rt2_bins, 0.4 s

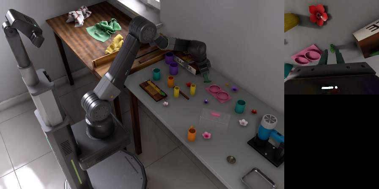R 724 -101 38, 27 -16 -95, 50 87 0, 25. Base. Camera -240 -916 1068, 39 62 -69, 82 -57 -5

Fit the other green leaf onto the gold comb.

0 130 128 112 128 128 137 198 128 128 128
